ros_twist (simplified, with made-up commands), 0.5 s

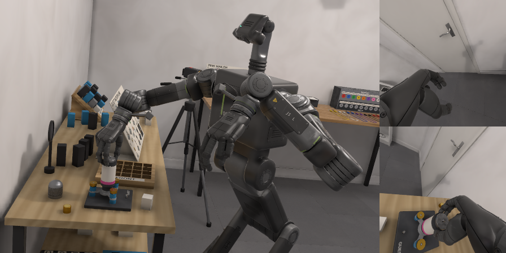R 489 -154 156, 1 0 -100, 92 40 0, 40, tips 15 17 124, 24 72 126, 7 72 125, -10 41 57, -22 41 52. L 452 326 329, 0 0 -100, -98 -18 0, 45, tips 15 -17 124, 24 -76 125, 6 -77 125, -10 -40 66, -21 -39 59. Base. Camera 1133 1022 690, -62 -74 -27, -78 60 14

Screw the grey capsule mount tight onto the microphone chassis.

right_twist: {linear: {x: 0.001, y: -0.002, z: 0.002}, angular: {x: 0.01, y: 0.00, z: -1.38}}
right_gripper: {position: 0.025}
right_thumb: {thumb_x: 0.000, thumb_y: 0.000, thumb_z: 0.000}
right_index: {index_x: 0.000, index_y: 0.000, index_z: 0.000}
right_middle: {middle_x: -0.001, middle_y: 0.002, middle_z: 0.001}
right_ring: {ring_x: -0.001, ring_y: 0.003, ring_z: -0.001}
right_little: {little_x: -0.001, little_y: 0.002, little_z: -0.001}
left_twist: {linear: {x: 0.000, y: 0.001, z: 0.000}, angular: {x: 0.00, y: 0.00, z: 0.00}}
left_gripper: {position: 0.045}
left_thumb: {thumb_x: 0.000, thumb_y: 0.000, thumb_z: 0.000}
left_index: {index_x: 0.000, index_y: 0.000, index_z: 0.000}
left_middle: {middle_x: 0.000, middle_y: 0.000, middle_z: 0.000}
left_ring: {ring_x: 0.000, ring_y: 0.000, ring_z: 0.000}
left_little: {little_x: 0.000, little_y: 0.000, little_z: 0.000}
cmd_vel: {linear: {x: 0.000, y: 0.000}, angular: {z: 0.000}}
